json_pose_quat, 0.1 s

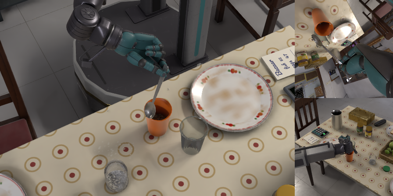R 285 689 265, -28 96 -6, -74 -26 -62, 0, tips 15 43 122, 23 56 121, 7 52 123, -8 29 64, -17 31 57. Camera 671 1319 1243, -27 -49 -83, -88 48 0
{"arm": {"position": [0.285, 0.689, 0.265], "rotation": [0.568, -0.693, 0.221, 0.386], "gripper": 0.000, "thumb": [0.015, 0.043, 0.122], "index": [0.023, 0.056, 0.121], "middle": [0.007, 0.052, 0.123], "ring": [-0.008, 0.029, 0.064], "little": [-0.017, 0.031, 0.057]}}

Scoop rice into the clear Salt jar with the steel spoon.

{"arm": {"position": [0.250, 0.667, 0.244], "rotation": [0.544, -0.697, 0.211, 0.418], "thumb": [0.020, 0.085, 0.091], "index": [0.021, 0.042, 0.116], "middle": [0.003, 0.026, 0.104], "ring": [-0.008, 0.029, 0.063], "little": [-0.016, 0.031, 0.058]}}
